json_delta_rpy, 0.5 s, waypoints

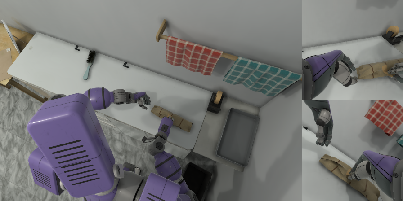R 425 -74 843, 48 0 -88, 88 -1 48, 0, tips 14 40 126, 17 51 125, 4 46 125, -13 47 122. L 461 71 867, -22 -49 -84, -97 2 24, 20, tips 15 -29 124, 21 -64 125, 4 -64 126, -13 -65 122. Base. Camera 144 -190 1965, 30 21 -93, 39 -92 -8

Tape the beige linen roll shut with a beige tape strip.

{"right": {"position": {"x": -1.8, "y": -0.8, "z": 6.0}, "rotation": {"roll": -0.1, "pitch": -11.5, "yaw": -0.2}, "thumb": {"thumb_x": 3.0, "thumb_y": 26.0, "thumb_z": -10.1}, "index": {"index_x": 2.8, "index_y": -14.8, "index_z": -6.4}, "middle": {"middle_x": 0.8, "middle_y": -5.1, "middle_z": -3.2}}, "left": {"position": {"x": 0.3, "y": 0.2, "z": -0.1}, "grip": 0.22, "thumb": {"thumb_x": -0.3, "thumb_y": 0.7, "thumb_z": 0.7}, "index": {"index_x": 0.1, "index_y": -0.9, "index_z": 0.7}, "middle": {"middle_x": 0.1, "middle_y": -0.8, "middle_z": -0.6}, "ring": {"ring_x": 0.0, "ring_y": -0.1, "ring_z": 0.0}}}
